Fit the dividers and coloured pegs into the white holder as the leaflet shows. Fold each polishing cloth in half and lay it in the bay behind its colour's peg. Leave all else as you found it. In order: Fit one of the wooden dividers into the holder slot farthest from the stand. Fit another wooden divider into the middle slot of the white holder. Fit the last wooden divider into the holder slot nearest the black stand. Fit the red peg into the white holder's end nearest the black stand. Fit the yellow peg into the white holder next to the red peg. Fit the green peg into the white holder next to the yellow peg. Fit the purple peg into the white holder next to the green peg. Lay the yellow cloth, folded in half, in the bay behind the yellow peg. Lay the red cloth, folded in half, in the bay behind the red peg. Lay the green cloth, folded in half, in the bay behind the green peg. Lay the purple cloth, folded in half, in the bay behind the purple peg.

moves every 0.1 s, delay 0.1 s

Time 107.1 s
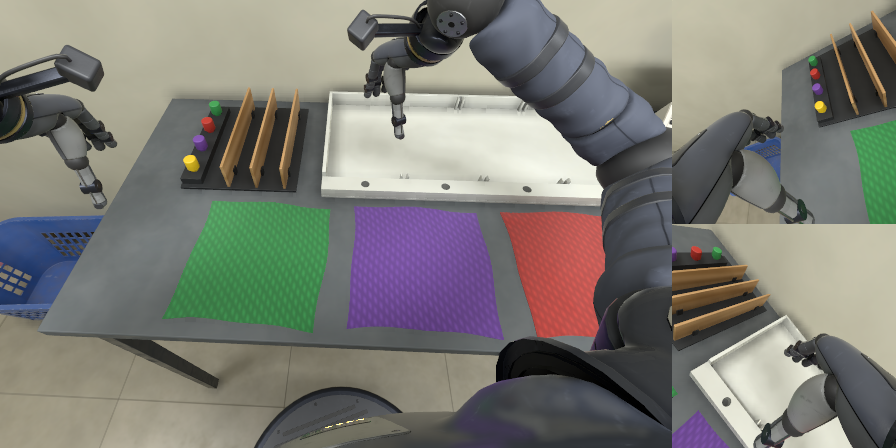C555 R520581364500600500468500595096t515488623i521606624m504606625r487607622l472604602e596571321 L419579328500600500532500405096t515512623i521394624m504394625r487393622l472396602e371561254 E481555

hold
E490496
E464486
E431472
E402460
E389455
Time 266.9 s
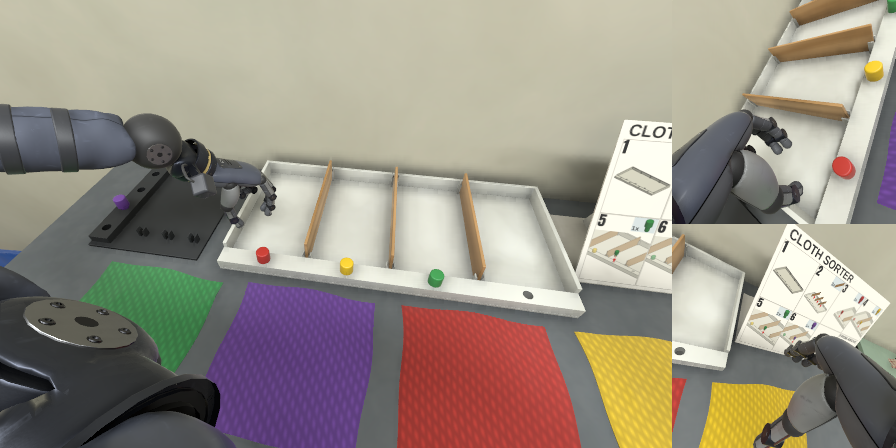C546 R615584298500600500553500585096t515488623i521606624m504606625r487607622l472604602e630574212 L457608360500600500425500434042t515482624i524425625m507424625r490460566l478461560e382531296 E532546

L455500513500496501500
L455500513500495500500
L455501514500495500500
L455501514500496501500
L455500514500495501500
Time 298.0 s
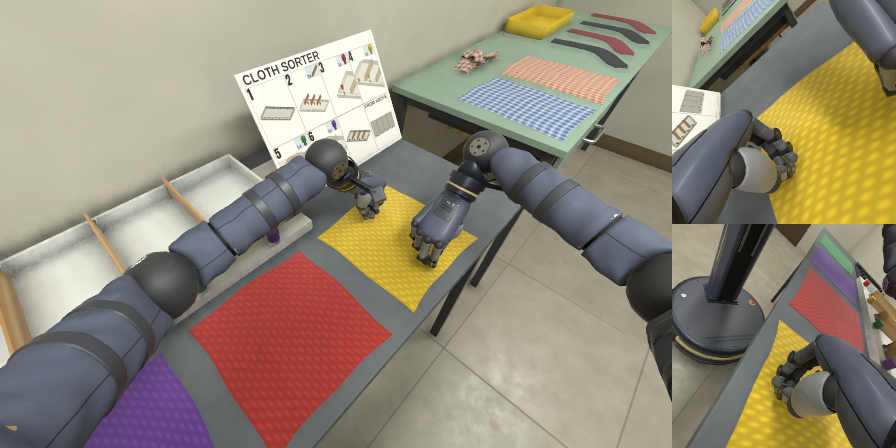C547 R548628345498600499429498430000t516545623i523554625m506551624r490540564l478539558e601583298 L518628377501600501429502430000t515457624i524447625m506448625r490460566l479461560e441594307 E500547

Rt499503500i501495499m500496500 Lt500496500i500505500m500505500
Rm500495500 Li500505499
Ri500494499 Lt500493498m500503498
Rt500505499m500498499 Lt502477490i496512495m499511494r500500498l500500498
Rt502520492i496490496m499491494r500500498l501500498 Lt504462479i494519491m498518488r500500497l501500497
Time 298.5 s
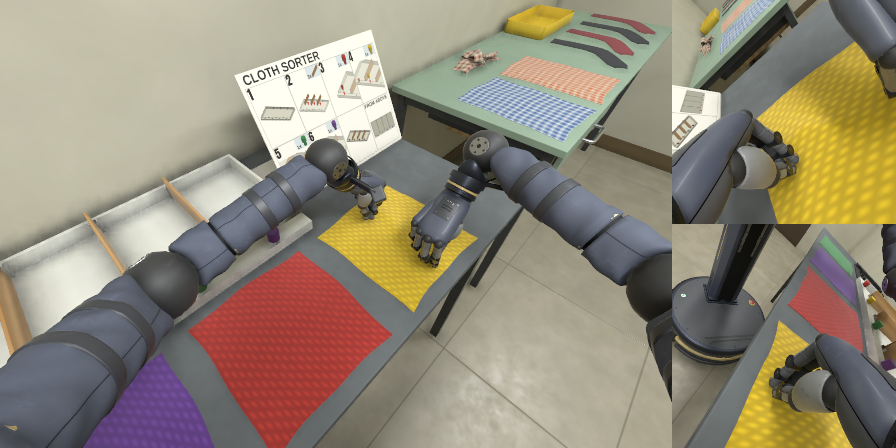C547 R548628345498600499429498429000t515543625i525551626m506548626r490540566l478539560e601583298 L518628377501600502429502430000t516457625i524449626m507450626r490460566l479461560e441594308 E500547

Rt504536481i494483492m498483489r500500497l501500497 Lt506456472i493522488m496521486
Rt506545472i492478488m497478485 Li493523488r500500497l501499497
Ri493478488r500500497l501500497 Lr500500497
Rt506540473r500500497 Li493522488l500500498
Rm497480486l501500498 Lr500500497l500500498
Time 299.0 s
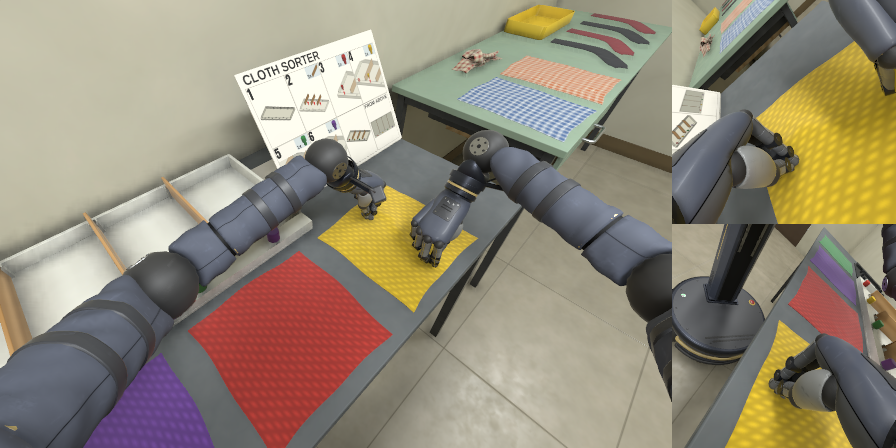C547 R548628345498600499429498430000t516549624i524549625m506547625r490540562l479539556e601583298 L518628377501600501429502430000t515453624i524451625m506453624r490460561l479460555e441594307 E500547

Rr500500497l500500498 Ll500500498
Rt506539474l500500498 Lr500499497l500499498
Rr500500497l500500498 Ll500499498
Rm497480486r499501498l500501498 Lr500499498l500499498
Lr500499498
Rr499501499l500501499 Ll500499499
Rr500501499l500501499 Lr500499499
Rr500501499l500501499 Lr499498499
Rr500501499l500501499
Rr500501499
Rr500502499
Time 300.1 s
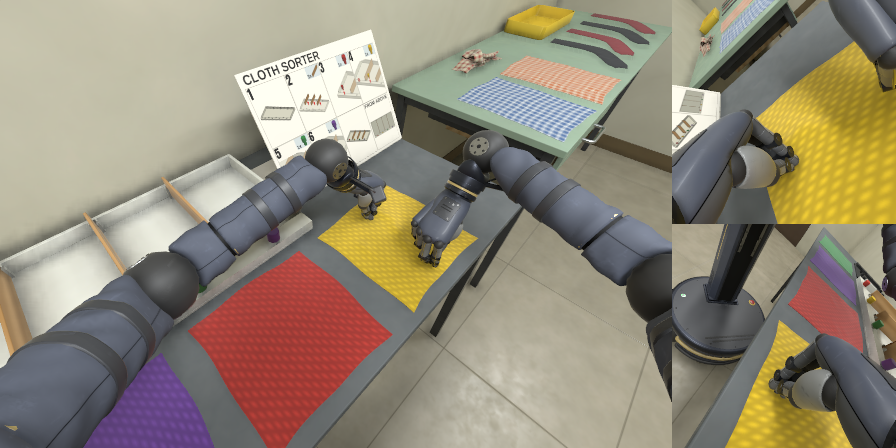C547 R548628345498600499429498430000t516549623i524549625m506547625r490542556l478541551e601583298 L518628377501600501429502430000t515453624i524451625m506453624r489457556l478458551e441594307 E500547

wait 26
R500498500 L500498500
R500496500 L500495500
R500493500 L500492500
R500491500 L500491500
R500489500e502492502 L500490500
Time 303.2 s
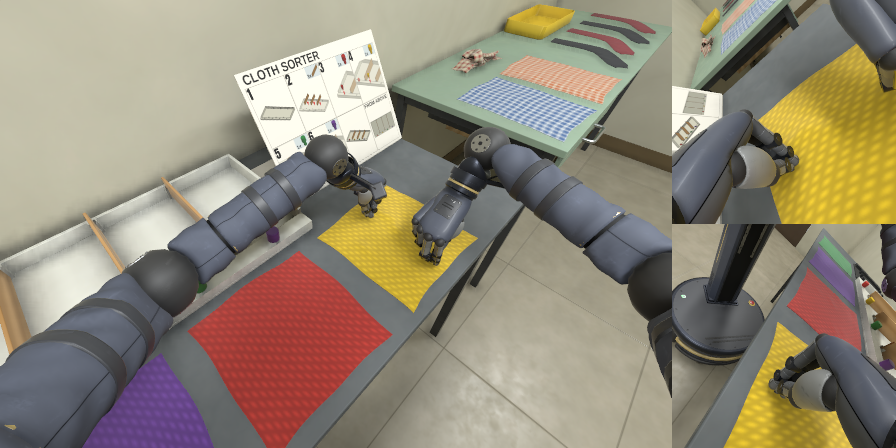C547 R548626345498600499429498430000t516549623i525549625m506547625r490543556l478541551e601582298 L518626377501600501429502430000t515453624i524451625m506453624r489457556l478458551e440593308 E500547

R500489500t499494501i499501500m500503500r500500501l500500501 L500490499t500499499i499501499m500499500r500500501
R500493500t498493501i500502501m500504501r500498504l501499504 L500493499t499501499i500499500m499498501r500501503l501501502
Rt498494500m499504501r500498506l501498505 Lt499500499i500501500r500502504l501501503
Rt499507496i499495498m499498499r500499502l501499502 Lt499492495i499505498m499503498r501500500l501500500
Rt499507497m499498499r500501497l500501498 Lt499494497i499504499m499502499r500499498l500499498
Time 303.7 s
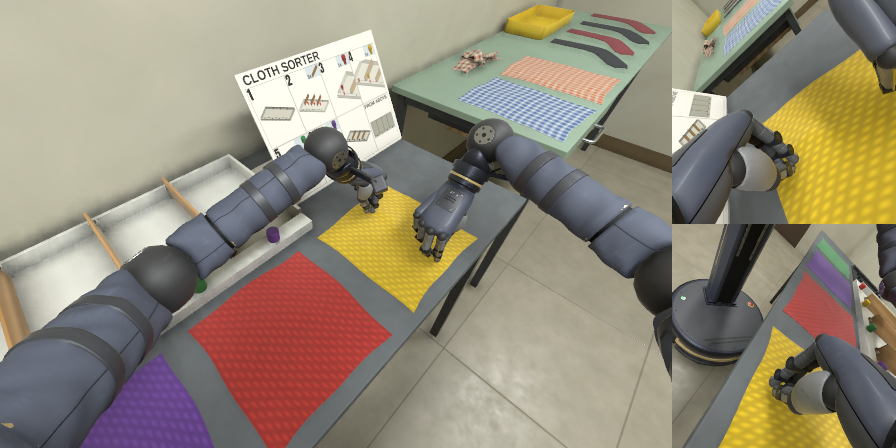C547 R548623345498600499429498430000t516545624i525552626m506549625r490541559l479540554e602580299 L518623376501600501429502430000t515456624i525448626m505450625r490458558l478459553e440592308 E500547

Rt499502499i499498499m500501500r500500497l500501498 Lt499499499i500501499m500499500r500499498l500499498
Rr500501498l500501498 Lt500499499l500500501
Rt499500499i499498500r500500501l500500501 Lt499505501i502493502m500497501r500501501l501501501
Lt499522504i502477504m500482505r500505514l502504505
Rm499501501r500499502 Lt498534504i499457502m500461505r499497543l503506524
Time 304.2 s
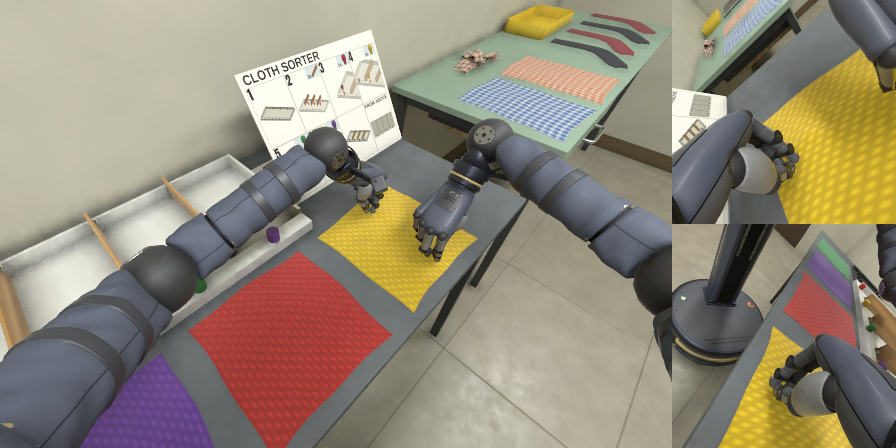C547 R548623345498600499429498430000t516545623i525552626m505549625r490542558l478541553e602580299 L518623377501600501429502430000t515458623i526445627m505449625r490458558l478459552e440592308 E500547

Rl501499501 Lt500545500i497456497m499451501r497459563l500487549
Lt501538497i498468496m499465498r496435550l494449550
Lt501525496i496486497r498438522l491432527
Rr500500501 Lt500512497i497490497m499490497r500466501l494452504
Lm500494498r501488498l498479494
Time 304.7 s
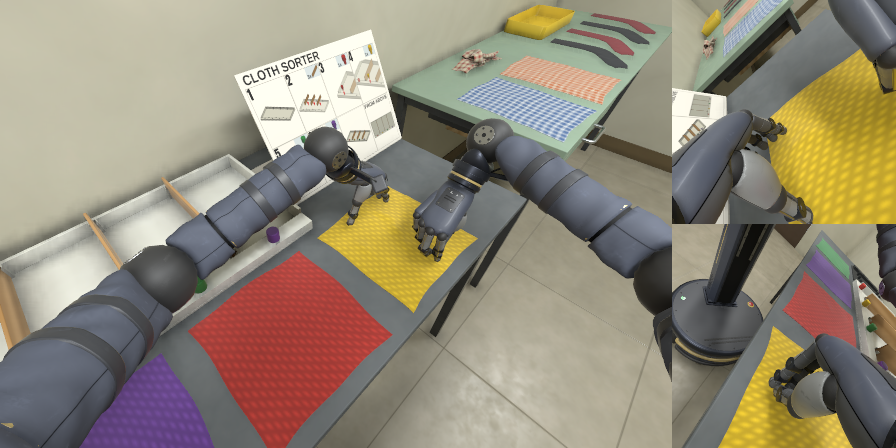C547 R548623345498600499429498430000t515544623i525551626m504550625r490541560l479540554e602580299 L518623377501600501429502430094t515508624i524400626m504399628r487405623l475420610e440592308 E500547

Ri500501500 Lt500501500m500496498l499492496
Rt500496501i502506502m500503501
Rt499480504i502523504m500515504r500495510l501498505
Rt498463504i502540502m500538505r498505541l502497526
Rt500452500i497541498m500545502r496541560l498517548
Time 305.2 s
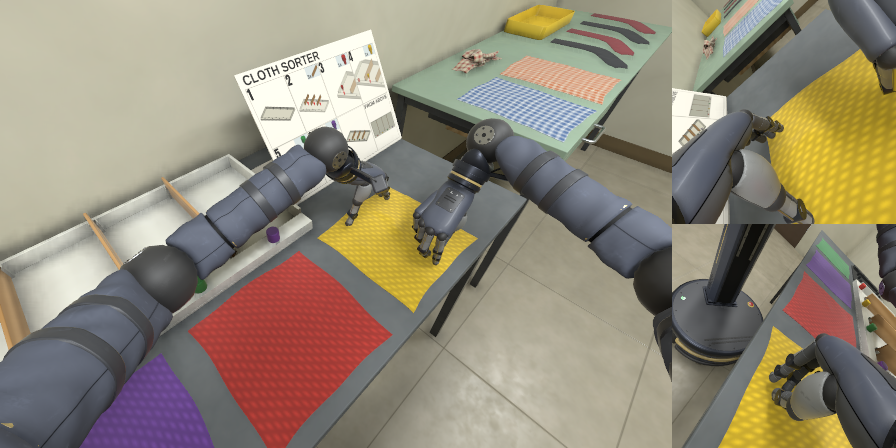C547 R548623345498600499429498430012t515534625i527565629m504558628r491538566l479538557e602580299 L518623376501600501429502430096t515512623i521394624m504394626r487393622l472396602e440592308 E500547

Rt501463497i498531496m499540497r494566549l492553547
Ri496515497r498561522l490563525
Rt500489497i497512496m500512496l495546502
Rt500494499r502512498l499521493
Ri498505498m501502499l501509495
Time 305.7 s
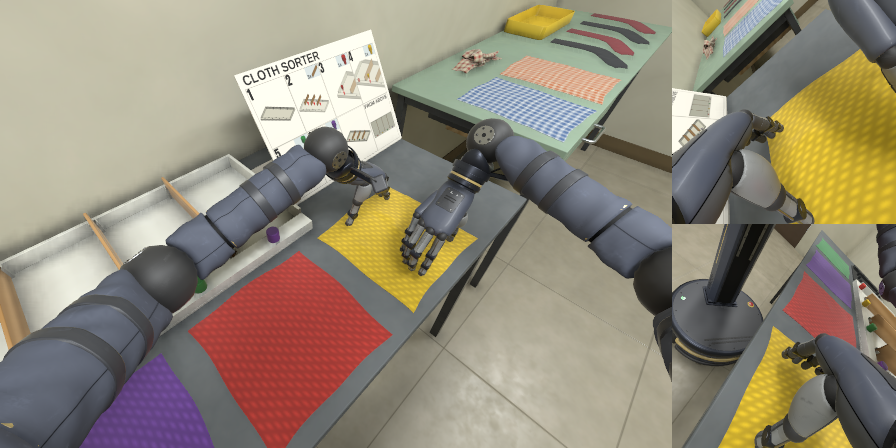C547 R548623345498600499429498430096t515490623i522601626m503606626r487604623l471598606e602580299 L518623377501600501429502430096t515512623i521394624m504393625r487393622l472396602e440592308 E500547

hold
R500503500 L501503500
R500507501 L501507500
R500510501 L501510500
R500510501 L501510500
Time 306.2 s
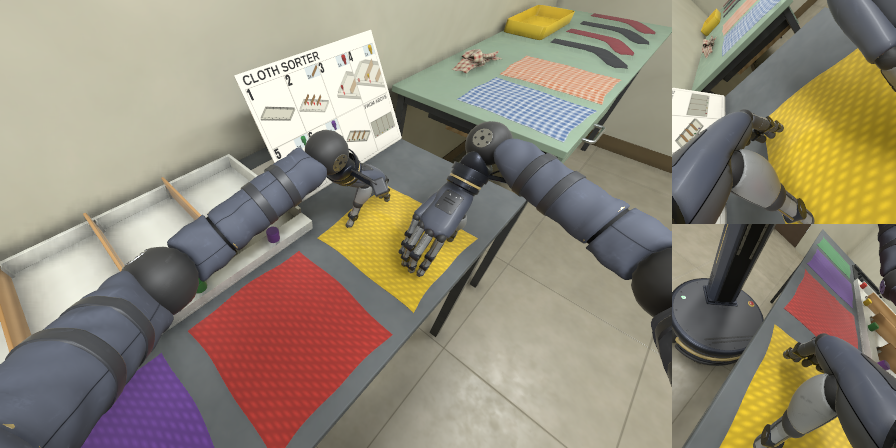C547 R549624345498600499429498429096t515487623i521602625m504607625r487606622l473601604e602581299 L518624377501600501429502430096t515512623i521394624m504393625r487393622l472396602e441593308 E500547

R500508500 L500508500
R500506500 L500506500
R500505500 L500504500
R500504500 L500504500
hold
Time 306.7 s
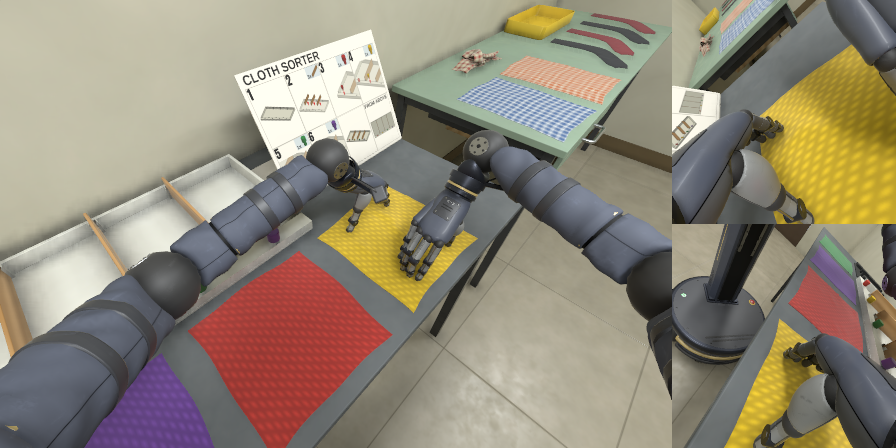C547 R549629346498600499429498430096t515487623i521602625m504607625r487606622l473601604e601582298 L518629377501600501429502430096t515512623i521394624m504393625r487393622l472396602e441594307 E500547

hold
Rt500503501i500501500m500499500r500495500l499500500 Lt500498501i500502501m500502500r500502500l500501501
R500502500t500509502i500498500m500497500r500494500l499499501
Rt500515504i500495502m500496501 Lt501498501m501503500r500501500
Rt500517504i500493502m500495501r500497500 Lt501496501m501502500r500504500l501502501
Rt500514503i500494501m500493500r500496500l500497501 Lt501490503i500503501m500503501r500504500l501503502
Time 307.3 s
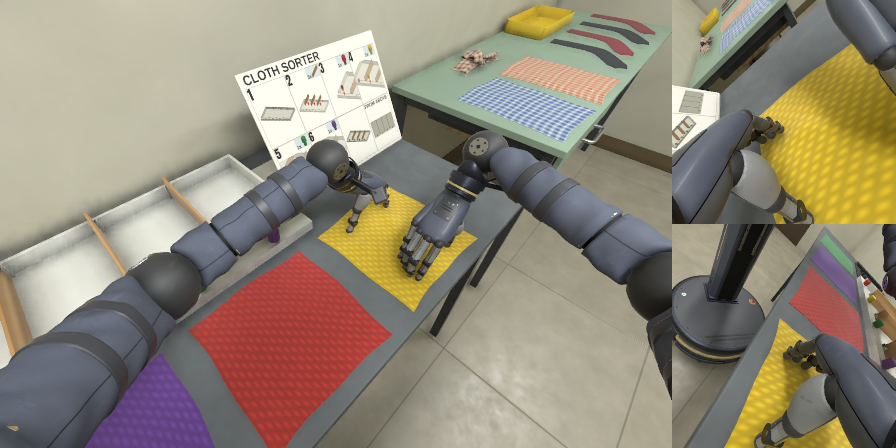C547 R549629346498600499429498430096t515491624i521600626m504606626r487601622l472600605e601582299 L518629377501600501429502430096t515512623i521396625m504394625r488395622l472397603e441594307 E500547

Rt500508502i500497500m500495500r500496500 L500502500t500486504i500506502m500504501r500505500l500504502
Rt500504501i500499500l500498501 Lt500489503r500504500
Rt500503501r500498500l500499501 L500502501t500490502m500504500
Rt500501501i500501500
Rt500504501i500500499 Lt501487503i500503501m500504500
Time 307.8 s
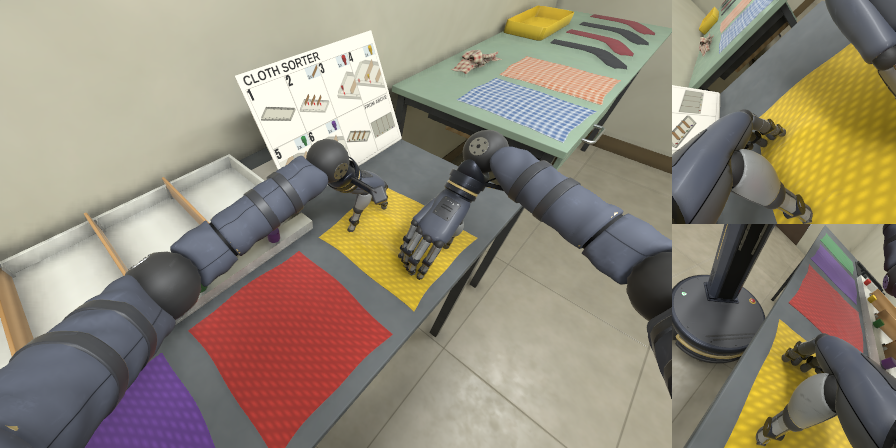C547 R549629346499600500429499430088t515495625i521596627m504600626r488596622l472597606e601582299 L518629377501600501429502430092t515506625i521401626m504397626r488402622l472403606e441594308 E500547

Rt500507501i500499500m500499500 Lt501477503i499509502m500506501r500501500l500499499
Rt500511502i500496500m500498500 Lt501469502i499513502m500508500
Rt501522502i500491501m500495500 Lt501461500i499516502m500509500
Rt502534501i500485501m500491500r500499500 L501504501t502460496i500517501m500509500r500501500
Rt502538499i500483501m500490500r500498500l500499500 Lt502466494i500513499m500507500r500503500l499499500
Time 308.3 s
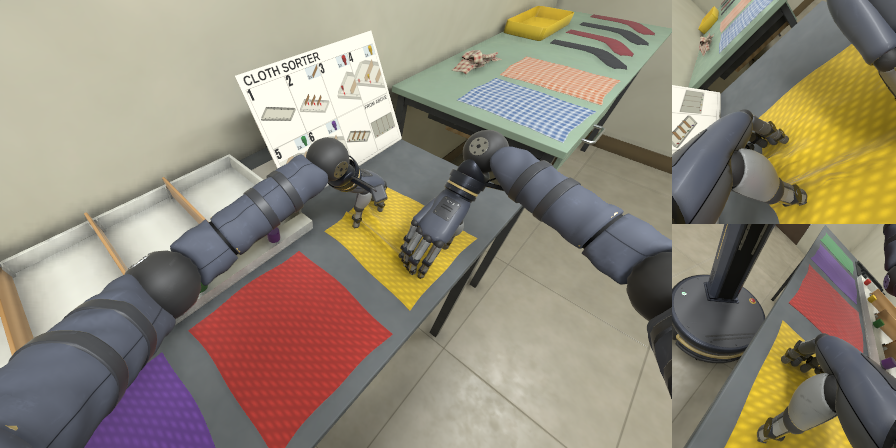C547 R549629346499600500429499430083t514497626i521593626m504598626r488596622l472596607e601582299 L518628377501600501429501430065t515490627i520413629m504406626r488403621l473406607e441594308 E500547

Rt502536496i500485500m500491500r500497500l500498501 Lt502477493i500508498m500505499r500504500l499500500
Rt502528495i500491499r500496500l500497501 Lt502481488i500522492m500522497r500511500l500506502
Rt502522494i500491497m500491499r500492500l500494502 Lt501488493i500525493m500528497r500518500l500515502
Rt502520493i500483496m500479498r500485500l500486502 Lt500499500i500518496m500521499r500524500l500522501
Rt501505498i500488498m500483499r500479500l500480501 Lt499511505i500503500m500508500r500524500l500524500
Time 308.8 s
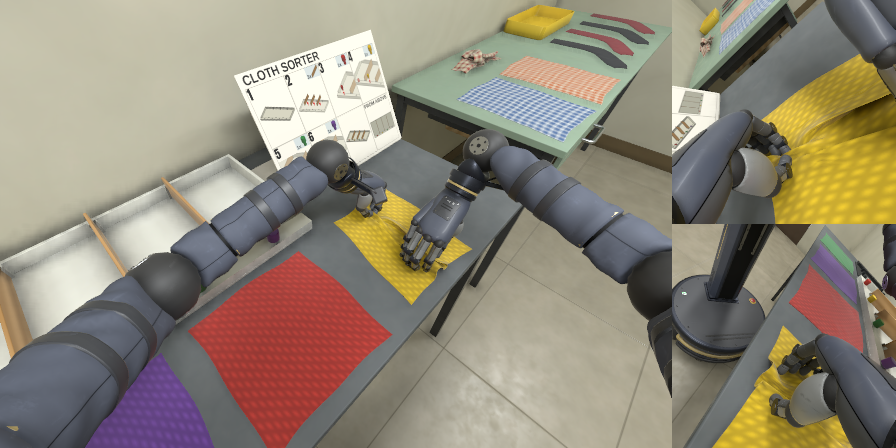C547 R549629346499600499429499429028t516535622i521573626m504583625r488589622l472591608e601582299 L518629377502600502429502430001t517451617i520437624m504431624r488418622l473416610e441594307 E500547

Rt500495501i500493499m500490500r500480500l500480500 Lt499512505i501500500m500503500
Rt499491503i500499500r500488500l500489500 Lt499510503i501497501m500501500
Rt499484503i500507501m500508501r500503501l500502501 Lt499516503i501488502m500492501r499493501l500496501
Rt499474503i500519501m500518501r500519501l500515501 Lt499529503i500476502m500480501r500478501l499477500
Rt499468502i500526501m500521501r500524500l499523498 Lt499535502i500470501m500478501r500472500l500472498
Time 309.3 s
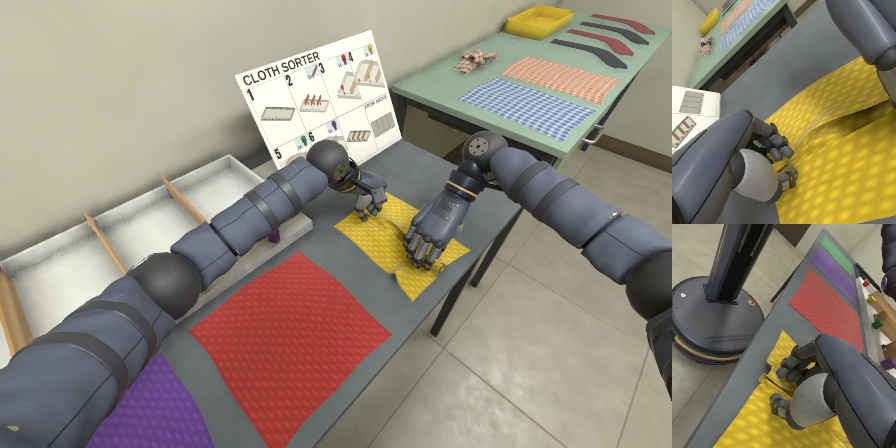C547 R548629346498600499429498429024t516531623i521569625m504572625r488571622l472573610e601583299 L518629377501600502429502430019t516467623i521435625m504432625r487433622l472433610e441594308 E500547

Rt500468501i500525500m500520500r500518499l500518497 Lt500533500i500472499m500477500l500480498
Rt500469498i500514498m500510499r500510499l501510497 Lt500529498i500482498r500488499l502492498
Rt500472497i500503499l501504498 Lt500523497i500495500m500494500l501497499
Rt500476496i500499500 Lt500518497i500501501m500499500l500497499
Rt500494499r500497500l500498501 Lt500503500i500504501r500503500l500501500
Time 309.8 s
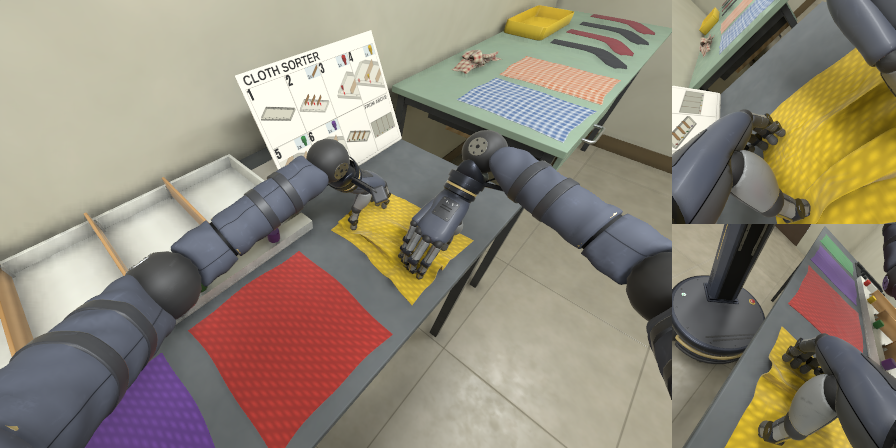C547 R548629346499600499429498429082t515498624i521595625m504594625r488594622l472594607e601582299 L518629377501600501429502430083t515503624i521403625m504406625r487407622l473407608e441594308 E500547

Rt500516502i500494501m500496501r500495500l500496502 Lt500484502i500508501m500503500r500505500l500503501
Rt501535502i500486501m500492501 Lt501464501i499515501m500507500
Rt502549496i500478500m500487500 Lt503450494i499522499m500512499
Rt503546493i500481499m500489499 Lt503453493i499518499
Ri500486498m500489499r500494500l500494500 Lt500505499i501495499m500501500r500502500l500504501
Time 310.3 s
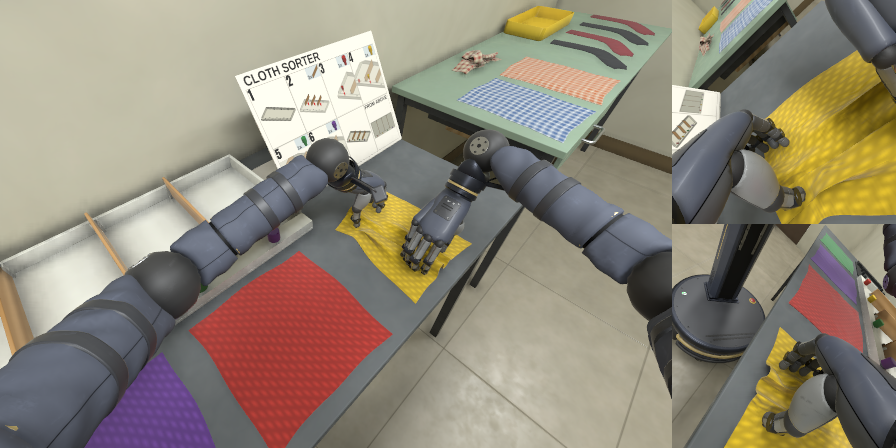C547 R549628346499600500429499430046t515521624i521578626m504586625r488590622l472591609e601582299 L518628377501600501429501429042t516476624i520424626m504415625r487411622l473409609e441594308 E500547

Rt499486502i500500499m500493501r500488500l500489500 Lt498532503i501483500m500493501r500498500l500499500
Rt498467505i500510500m500504501r500497500l500499500 Lt498534504i501479500m500493501
Rt498464505i500518500m500511501r500506500l501506500 Lt499525500i500489499
Rt499473501m500513500 Lt500520499i500499500
R500501501500500500500t500475500i500506499 L500501501t500519498
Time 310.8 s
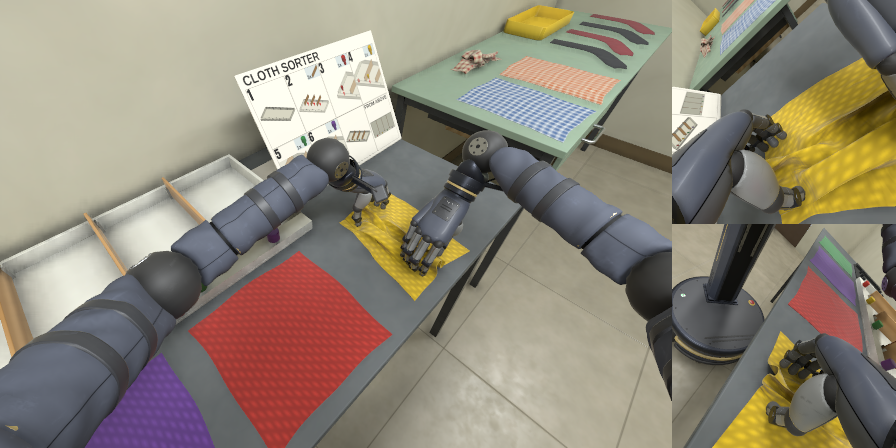C547 R548628346498600499429498429052t515520624i521588626m504586626r488587622l473589609e601583299 L518628377501600502429502430065t515489625i521407625m504410626r487410622l472408608e441594308 E500547

Rt500476499i500499500m500502500l500503499 Lt500516498
Rt500482498 Li500501500
Rt500487498m500499500 Lt500496501
Rt500493499 Lt500492501
Rt500499500 Lt500491501
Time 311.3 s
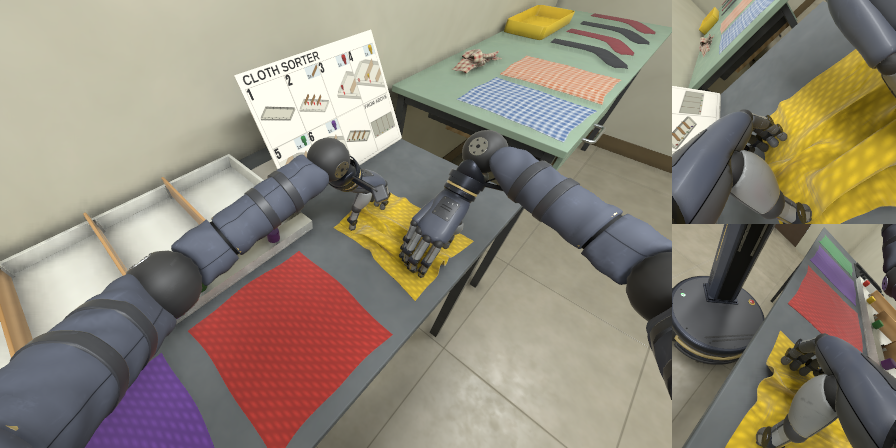C547 R548629346498600499429498429082t515493623i521590625m504591626r488590622l473592608e601582298 L518628377501600501429502430079t515504624i521410626m504410626r487409622l472408608e442594308 E500547

R500500500t500508502m500499500 Lt500493501
Rt500511502
Rt500512501m500498500 Lt500498500
Rt500511501m500499500
Rt500510500
